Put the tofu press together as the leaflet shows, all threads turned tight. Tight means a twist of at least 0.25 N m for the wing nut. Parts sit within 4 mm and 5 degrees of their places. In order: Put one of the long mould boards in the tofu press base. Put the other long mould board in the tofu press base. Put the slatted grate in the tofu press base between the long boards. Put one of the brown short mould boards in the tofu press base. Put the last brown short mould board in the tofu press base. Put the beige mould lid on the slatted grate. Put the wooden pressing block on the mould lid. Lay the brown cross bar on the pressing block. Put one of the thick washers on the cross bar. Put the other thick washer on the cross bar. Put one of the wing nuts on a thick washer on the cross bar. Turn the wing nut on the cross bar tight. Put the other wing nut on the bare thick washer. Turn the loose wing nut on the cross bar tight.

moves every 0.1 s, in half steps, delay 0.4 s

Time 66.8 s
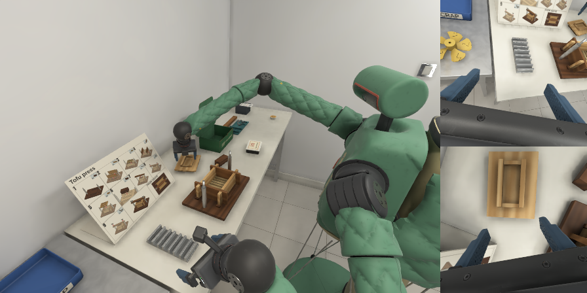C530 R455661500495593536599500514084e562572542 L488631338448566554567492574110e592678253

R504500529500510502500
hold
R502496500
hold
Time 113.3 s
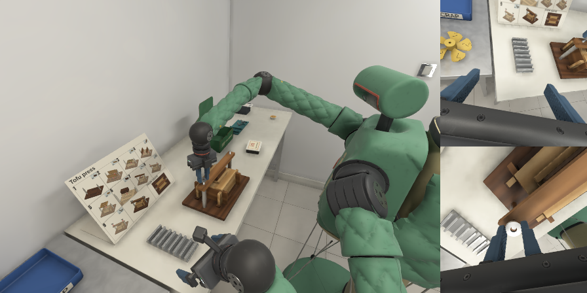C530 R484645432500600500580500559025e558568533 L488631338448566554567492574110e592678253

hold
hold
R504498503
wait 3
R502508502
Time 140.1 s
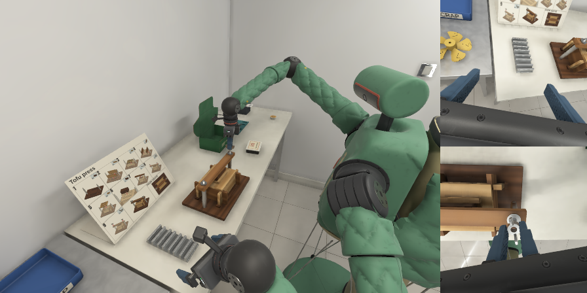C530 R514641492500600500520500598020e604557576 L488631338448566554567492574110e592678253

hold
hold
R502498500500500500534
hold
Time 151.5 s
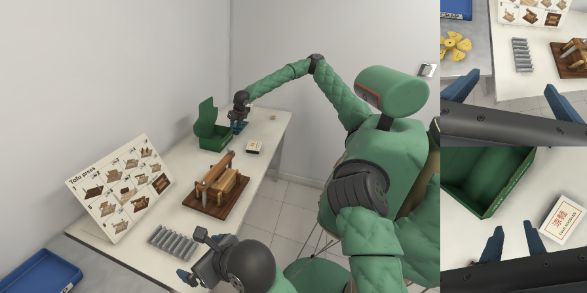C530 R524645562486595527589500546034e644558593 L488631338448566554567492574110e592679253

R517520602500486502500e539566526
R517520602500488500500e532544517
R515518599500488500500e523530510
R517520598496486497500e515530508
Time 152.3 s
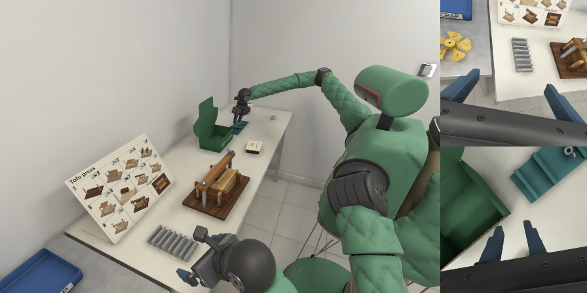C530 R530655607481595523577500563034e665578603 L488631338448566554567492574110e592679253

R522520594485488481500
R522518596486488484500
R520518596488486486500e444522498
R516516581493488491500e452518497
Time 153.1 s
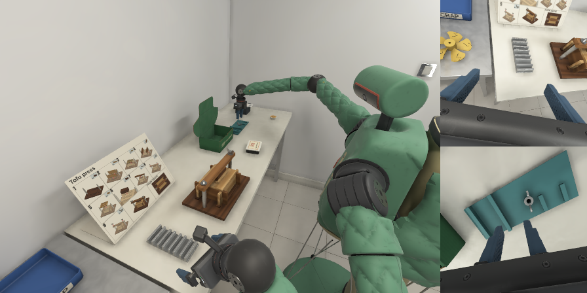C530 R539665650498600501562501578034e656588605 L488631338448566554567493574110e592679253

hold
hold
hold
R500498498
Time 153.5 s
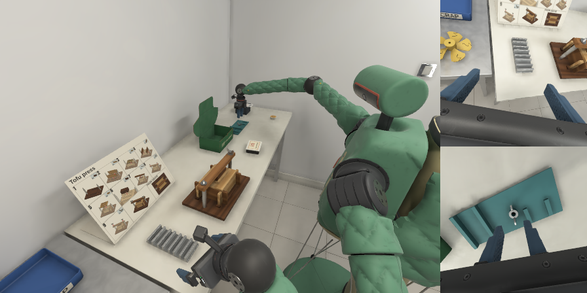C530 R540667659500600499559500580034e653590605 L488631338448566554567493574110e592679254

hold
hold
hold
R502512500
R502530500
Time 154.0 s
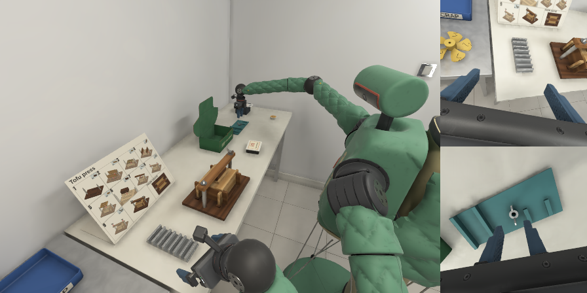C530 R540667659500600500560500580034e653590605 L488631338448566554567492574110e592679253

R502544502
R502548502
R502542500
R502530498
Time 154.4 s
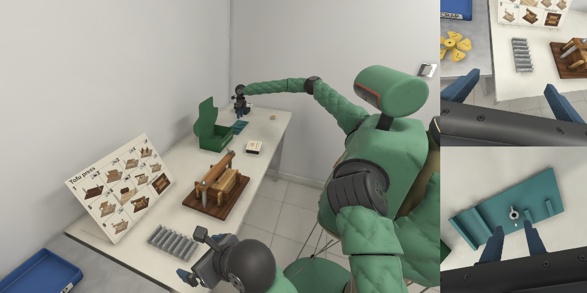C530 R540669658500600500560500580034e652590605 L488631338448566554567492574110e592679253

R502524498
R502520498
R502510500
hold
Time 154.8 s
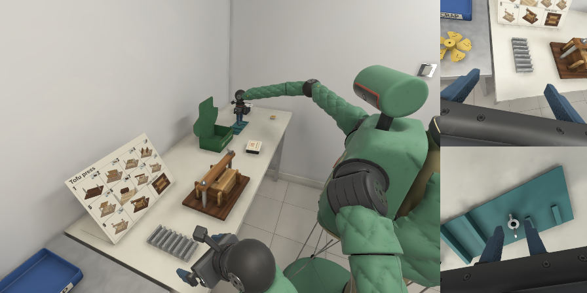C530 R540679659500600500560500580034e651595605 L488631338448566554567493574110e592679253

hold
hold
R502498498500500500466
hold
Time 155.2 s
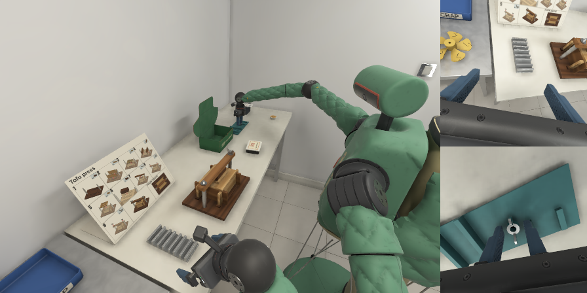C530 R540683659500600500560500580034e651597606 L488631338448566554567492574110e592679253

hold
hold
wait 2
R501482496
R499456494e495482495
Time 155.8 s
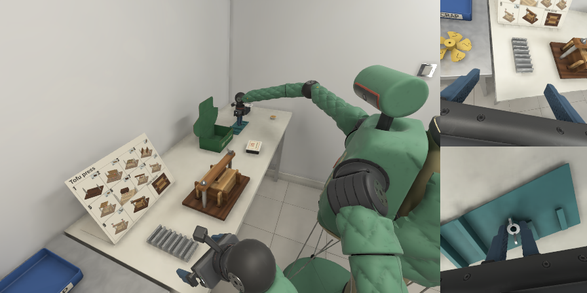C530 R540683659500600500560500580020e651597606 L488631338448566554567492574110e592679254

R495440477502498502500e501470496
R491442454502496502500
R484448431503494507500
R479456414506490511500
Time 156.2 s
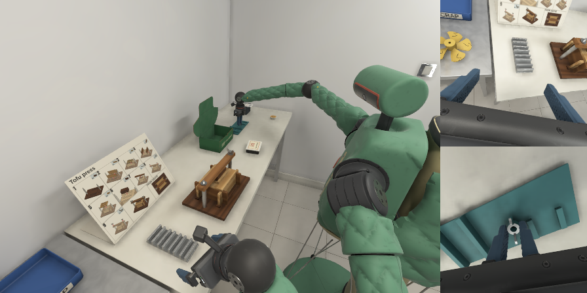C530 R540681659500600500559500580020e651596606 L488631338448566554567493574110e592679253

R474460403510490516500
R473464401511490520500e531480499
R473466401513490522500e527480498
R471468398511490522500
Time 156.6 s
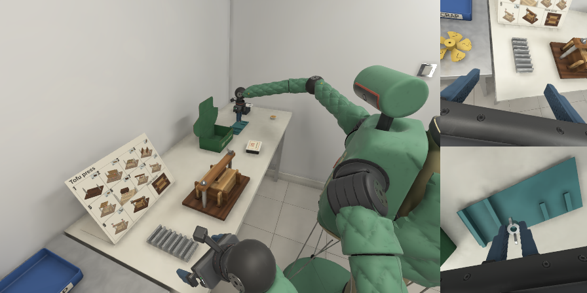C530 R537669647496600503556500583020e655590605 L488631338448566554567492574110e592679253

R471470396509490520500
R474474395506488513500
R473474397503488507500e479482495
R474474393500490502500e467478493
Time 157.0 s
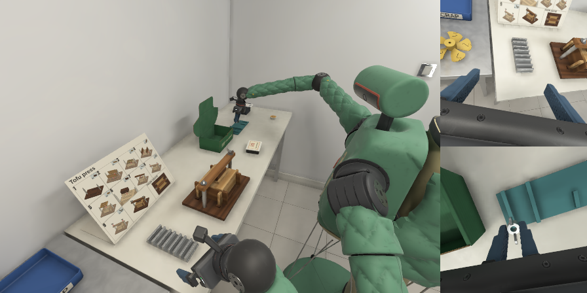C530 R530662626481598511550499587020e663585605 L488631338448566554567492574110e592679253

R477474395498490502500e461474490
R477476395498488500500
R478476393500488500500
R478478393500490500500
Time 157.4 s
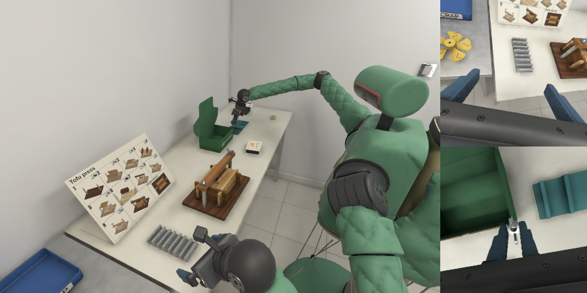C530 R524656603472595514543499590020e664582604 L488631338448566554567492574110e592679253

R477478397500490500500e448478486
R476478393498490500500e442474483
R477478395498490500500e440476481
R479480396500490500500e442478481
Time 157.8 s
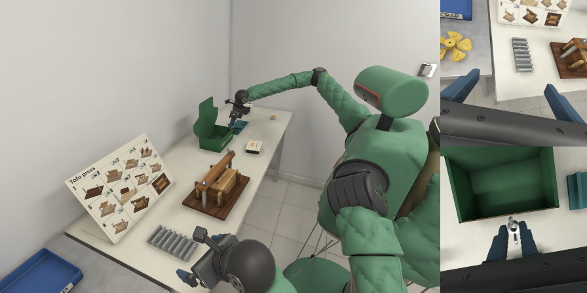C530 R518652579471595511535500594020e656576602 L488631338448566554567492574110e592679253

R478480393500488502500e435478476
R477480395500488502500e433476474
R478480393498490500500e430478471
R478480393498490500500e426480467
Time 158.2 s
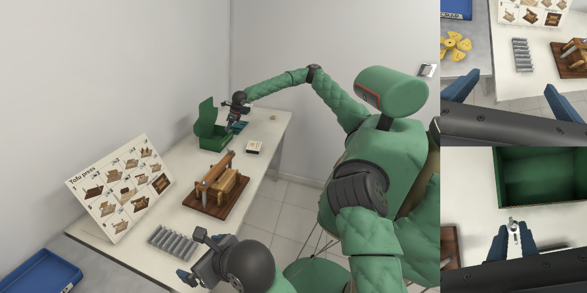C530 R512648556471595509528500596020e645571599 L488631338448566554567492574110e592679253

R478480393500488500500e427480463
R477480395500490500500e427480461
R478478391500490500500e424480456
R477480395500490502500e426482454
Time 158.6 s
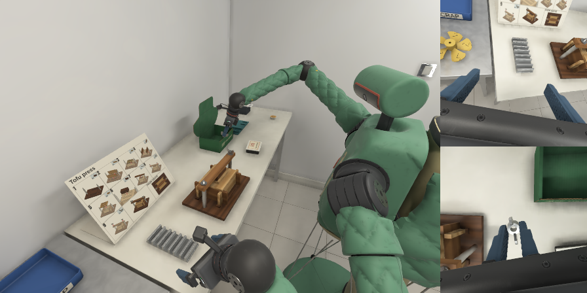C530 R507644533470595506520500598020e632565593 L488631338448566554567492574110e592678253

R478482393500488502500e423484450
R477482395498488500500e425486448
R478482393498490500500
R480482394500490500500
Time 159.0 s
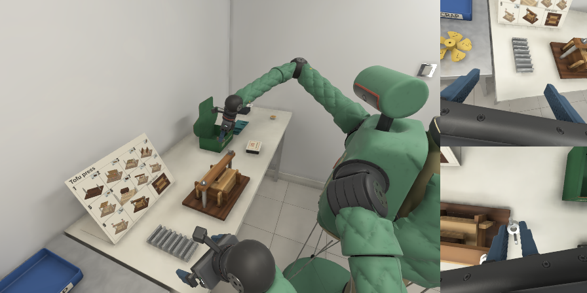C530 R501640510470595504512500599020e617560585 L488631338448566554567492574110e592679253

R479482396499490494500
R482484394498490488500e418494427
R481486396501490482500
R484486394501488478500
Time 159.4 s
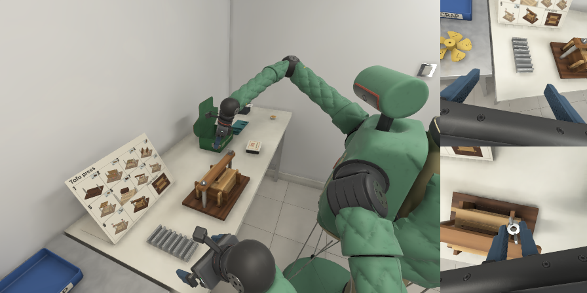C530 R495637486470595501504500600020e602556574 L488631338448566554567492574110e592679253

R485488397500488476500
R484490392500490476500
R485494397501490480500
R484498403502490486500e432514405
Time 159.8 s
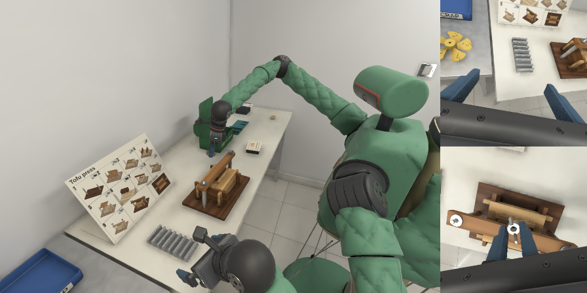C530 R490634463480598500497500600020e585553558 L488631338448566554567492574110e592678253

R487510427501492492500e449516425
R494524459
R500524486
R502512498
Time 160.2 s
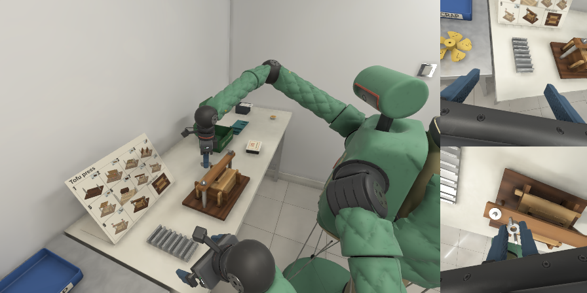C530 R486633440497600499488500599020e568556540 L488631338448566554567492574110e591678253

hold
hold
hold
hold
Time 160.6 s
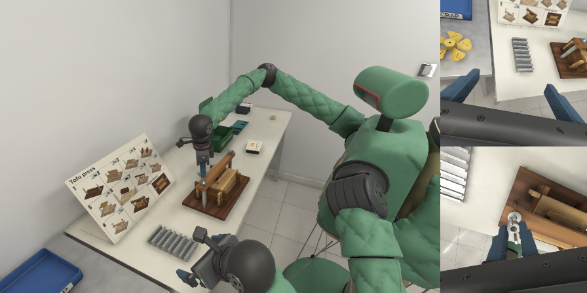C530 R484638432500600500486500599020e561558530 L488631338448566554567492574110e591678253

hold
R504496503
hold
hold
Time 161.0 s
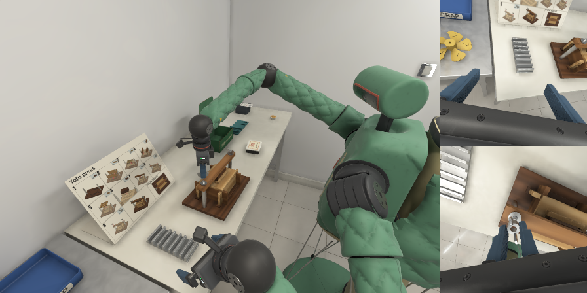C530 R484638431500600500486500599020e561558530 L488631338448566554567492574110e591678253

R504496501
hold
R504498503
R504508503
R502518502
R502522500
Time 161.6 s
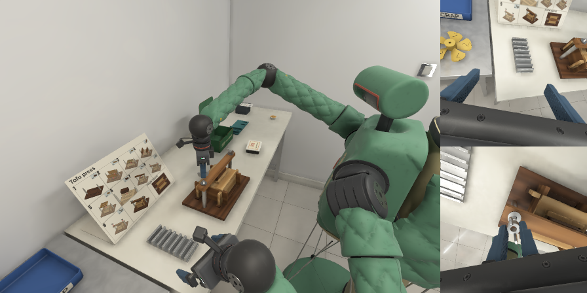C530 R485638432500600500486500599020e561558530 L488631338448566554567492574110e591678253

R502518500
R504516499
R504514501
hold
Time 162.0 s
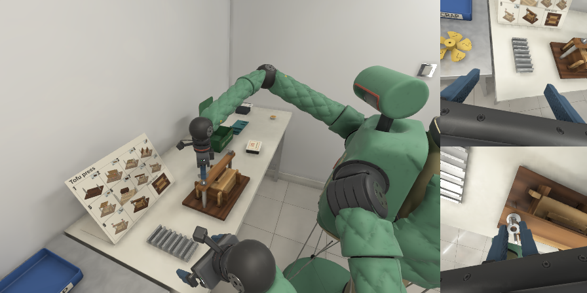C530 R484641432500600500486500599020e561559531 L488631338448566554567492574110e591678253

R502500500
hold
hold
R504498501500500500534
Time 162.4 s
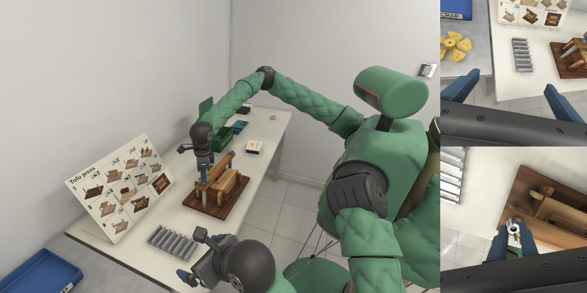C530 R485645432500600499486501599020e560561531 L488631338448566554567492574110e591678253

hold
hold
hold
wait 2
R503492494
